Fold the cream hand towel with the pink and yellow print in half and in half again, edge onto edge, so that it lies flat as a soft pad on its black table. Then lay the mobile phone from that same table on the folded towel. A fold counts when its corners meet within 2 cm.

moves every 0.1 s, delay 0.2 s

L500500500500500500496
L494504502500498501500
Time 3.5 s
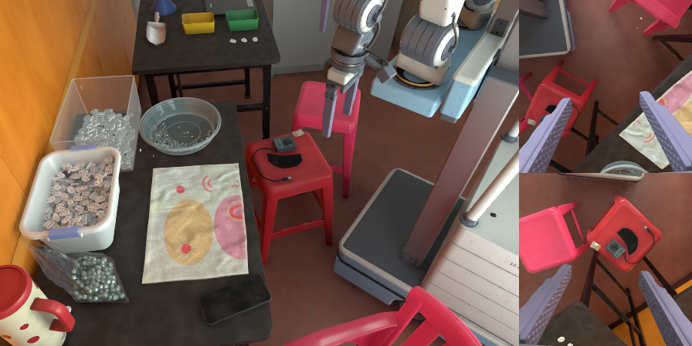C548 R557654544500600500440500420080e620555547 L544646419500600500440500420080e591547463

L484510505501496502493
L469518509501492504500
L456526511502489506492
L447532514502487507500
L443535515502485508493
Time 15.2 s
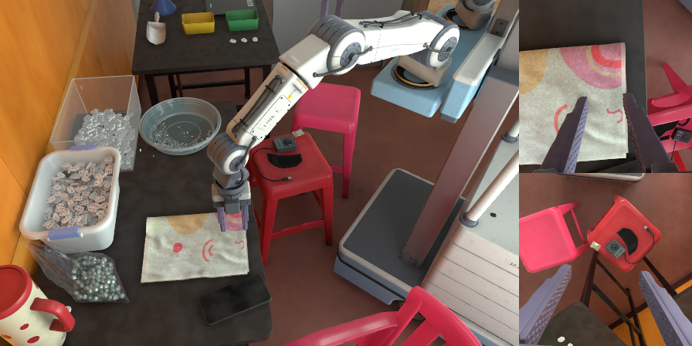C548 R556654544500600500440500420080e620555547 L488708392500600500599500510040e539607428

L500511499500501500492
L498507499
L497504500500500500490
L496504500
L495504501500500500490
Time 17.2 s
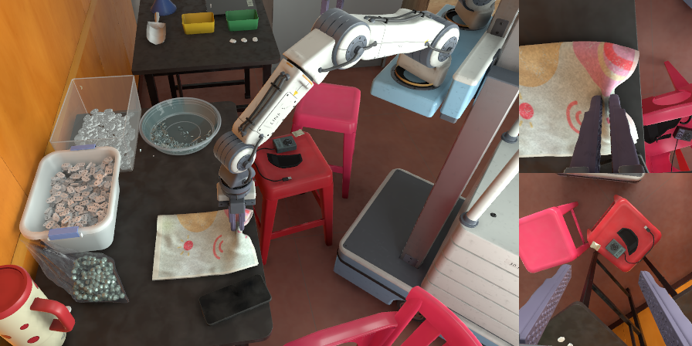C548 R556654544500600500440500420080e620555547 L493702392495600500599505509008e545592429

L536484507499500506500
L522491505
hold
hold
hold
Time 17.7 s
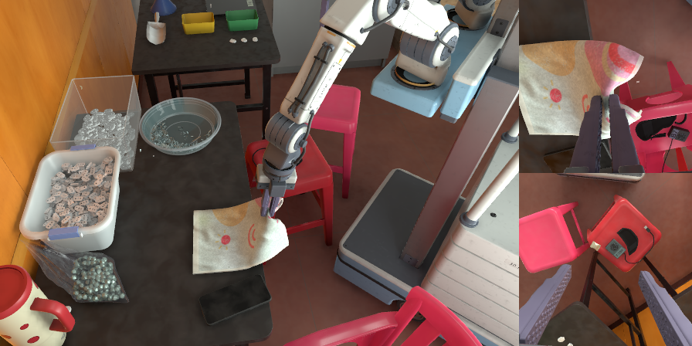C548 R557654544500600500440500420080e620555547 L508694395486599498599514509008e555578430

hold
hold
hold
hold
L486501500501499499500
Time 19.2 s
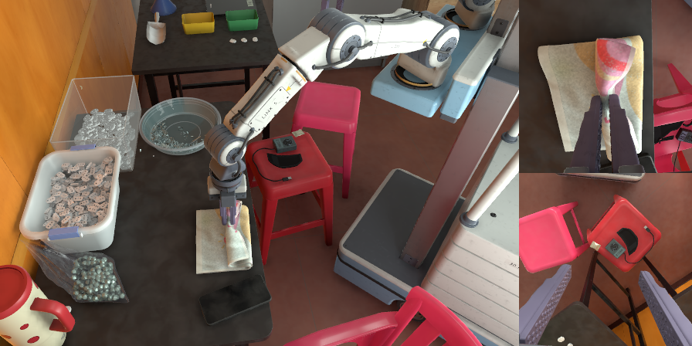C548 R557654544500600500440500420080e620555547 L482703394498600500599502511008e537608430

hold
hold
hold
hold
hold
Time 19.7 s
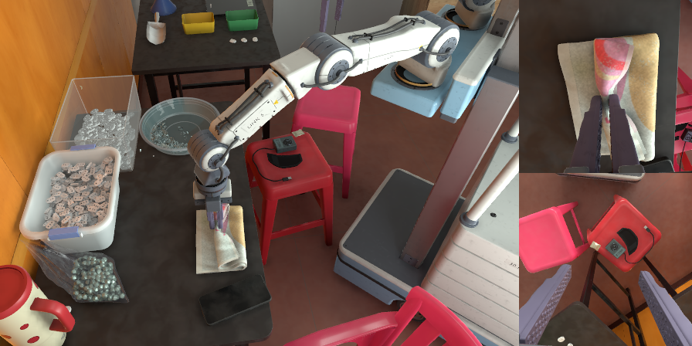C548 R557654544500600500440500420080e620555547 L477705393498600500599502511008e535615431

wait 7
L499500500500500500528
hold
L498500500
L496498500500500500540
L490491498498504502540
L485484494496509503540
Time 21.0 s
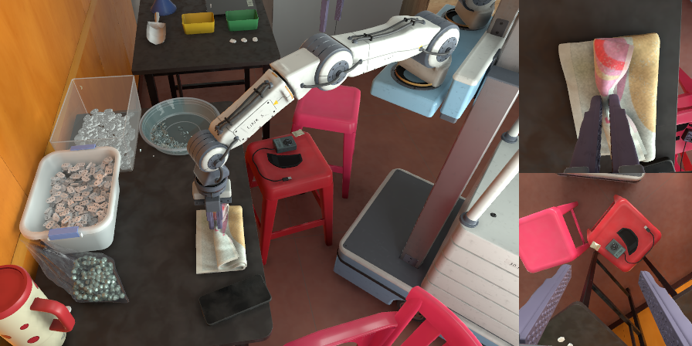C548 R557654544500600500440500420080e620555547 L476705393498600500599502511008e535616431

L488482484494518505526
L497485474493524505517
L508490465492529504500
L515494461491531503505
L519496459491532503500
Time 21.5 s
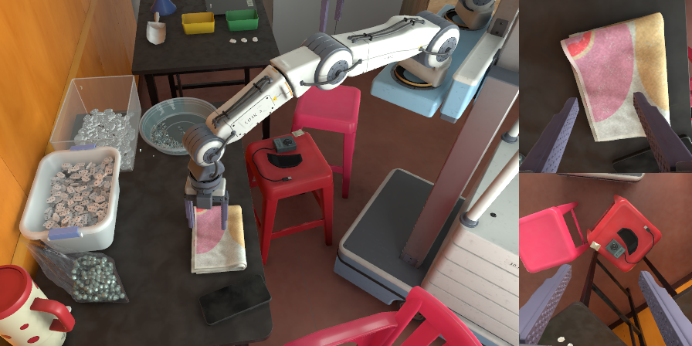C548 R557654544500600500440500420080e620555547 L473700387492599494599507489065e537613429

L520497459491532503505
L520496460491532503500
L520497460491531503505
L519498460492531504500
L519501461492530503500
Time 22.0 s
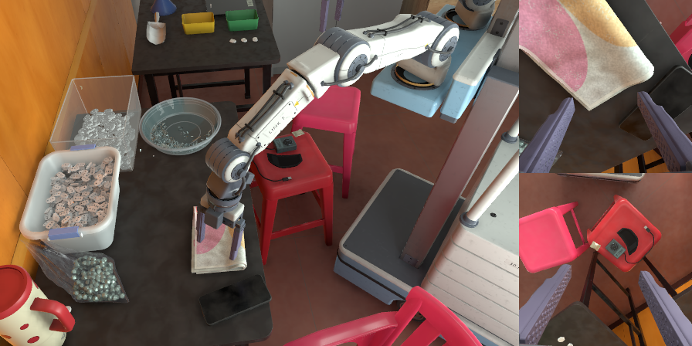C548 R556654544500600500440500420080e620555547 L481698370483598487582507444080e544607422

L517507463492528503500
L514511466493525503500
L511515470494521503500
L509516476495517502500
L505511485
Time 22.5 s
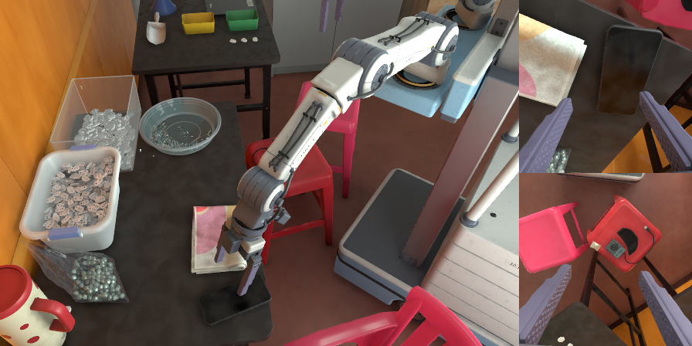C548 R557654544500600500440500420080e620555547 L488700354472595485552502415080e551612413

hold
L501501498
hold
L501500500500500500500
hold
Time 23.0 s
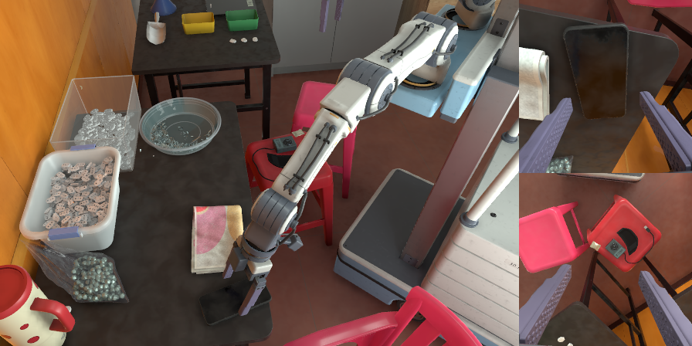C548 R557654544500600500440500420080e620555547 L490704349469594486542500409080e553617411

hold
L499508502500501500500
L498515504500502500500
L498518505
L499515503
L500512501
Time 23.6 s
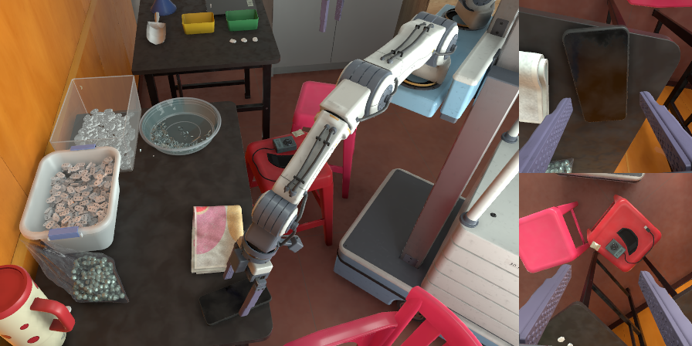C548 R556654544500600500440500420080e620555547 L489707350469594486540500409080e552619411

L500512500500500500493
L500509500
hold
L500502500500500500493
hold
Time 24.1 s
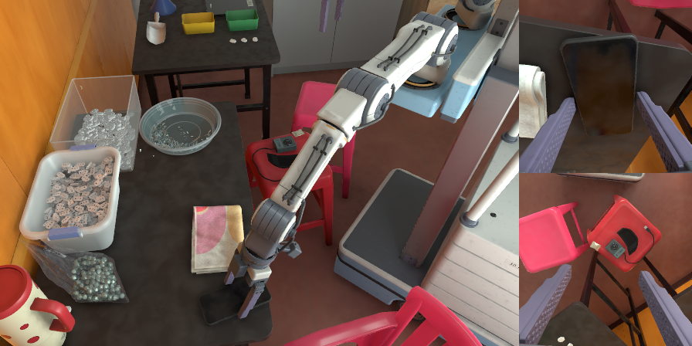C548 R556654544500600500440500420080e620555547 L489712350469594486540500408073e552622411

L500501500500500500493
L500499500
L500489500
L500477500500500500504
L500468500
